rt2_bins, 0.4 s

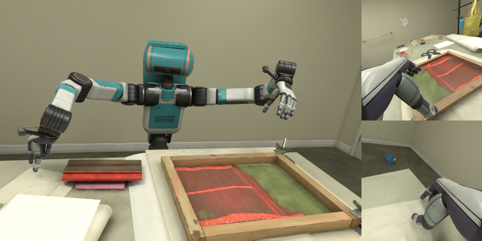R 576 -545 12, 11 -17 -98, -90 -44 -3, 25, tips 15 17 122, 15 77 123, 6 37 87, -9 31 78, -18 32 71. L 599 315 220, 12 -43 -89, -98 8 -17, 93, tips 15 10 122, 21 -103 119, 4 -105 123, -13 -106 119, -28 -102 98. Camera 1465 -303 504, -90 26 -34, 24 96 10

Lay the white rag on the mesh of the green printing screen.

0 129 128 121 128 128 128 186 128 128 128 128 128 128 128 128 128 128 128 128 128 128 128 128 128 128 128 128 128 0 128 128 128 128 128 128 128 128 128 128 128 128 128 128 128
